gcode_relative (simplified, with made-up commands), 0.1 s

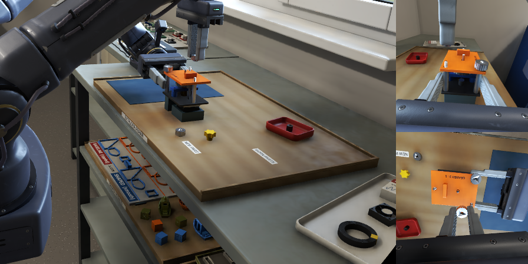R 540 92 152, 0 -1 -100, -18 98 -1, 19. L 510 116 80, 0 -99 -13, -100 0 0, 65. Camera 37 -844 405, 45 80 -39, 89 -46 8

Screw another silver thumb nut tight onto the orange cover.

T1 G91 G1 X-0.9 Y5.5 Z-2.1 A0.2 B0.0 C5.1 S0.0
T2 G91 G1 X0.0 Y0.0 Z0.0 A0.0 B0.0 C0.0 S55.4
